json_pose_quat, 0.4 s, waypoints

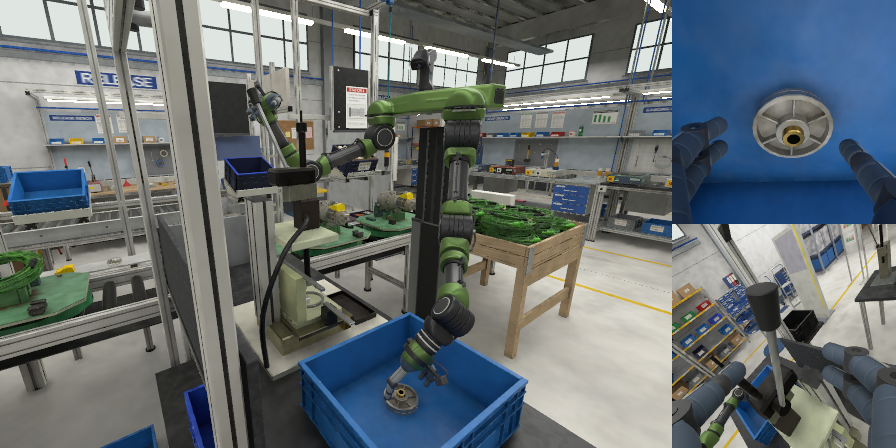R 689 -161 1660, 57 77 -29, 66 -64 -39, 70, tips 0 -44 145, 12 43 147, -12 43 147. L 615 489 939, 0 -26 -97, 99 -11 3, 102, tips 0 60 146, 12 -59 146, -12 -59 146. Camera 1142 943 1564, -55 -79 -27, -82 57 -1
{"right": {"position": [0.689, -0.161, 1.660], "rotation": [0.373, -0.777, -0.202, -0.465], "gripper": 0.070, "thumb": [0.000, -0.044, 0.145], "index": [0.012, 0.043, 0.147], "middle": [-0.012, 0.043, 0.147]}, "left": {"position": [0.615, 0.489, 0.939], "rotation": [0.097, 0.741, 0.659, -0.085], "gripper": 0.102, "thumb": [0.000, 0.060, 0.146], "index": [0.012, -0.059, 0.146], "middle": [-0.012, -0.059, 0.146]}}

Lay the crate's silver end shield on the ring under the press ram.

{"right": {"position": [0.688, -0.161, 1.660], "rotation": [0.374, -0.777, -0.202, -0.465]}, "left": {"position": [0.613, 0.489, 0.982], "rotation": [0.083, 0.808, 0.581, -0.044], "gripper": 0.104, "thumb": [0.000, 0.061, 0.146], "index": [0.012, -0.060, 0.146], "middle": [-0.012, -0.060, 0.146]}}
